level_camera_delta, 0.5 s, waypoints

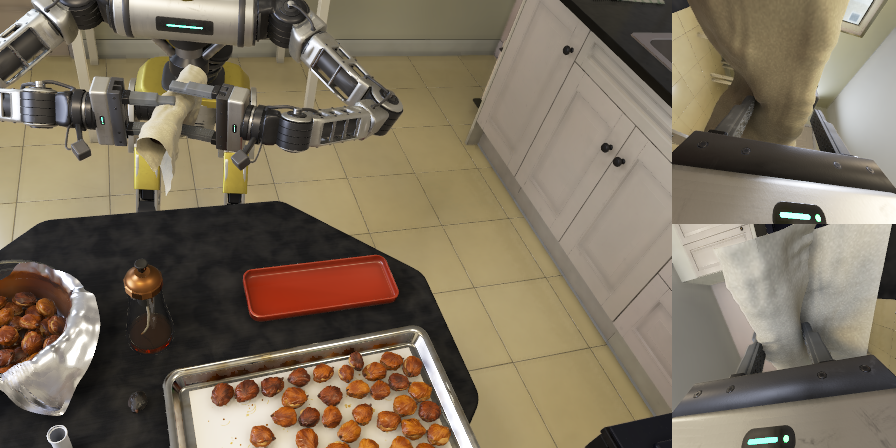R -192 643 824, 100 -1 10, 1 100 0, 48. L -180 642 847, -99 0 13, 0 -100 1, 79. Camera 893, 11 72 68, 99 -16 0

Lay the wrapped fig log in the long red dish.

R500499500500500500497 L496500501500500500497
